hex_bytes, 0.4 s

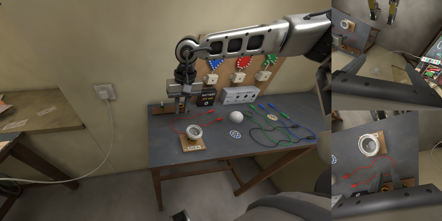R 60 275 332, 0 100 0, -99 0 -15, 24. L -240 -43 191, 0 100 0, -94 0 -34, 110. Base. Head -20 40. Camera 1242, 0 64 77, 100 0 0

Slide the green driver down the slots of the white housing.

3F19C37FF8077F281EC8C800800800800800800000800800800800800
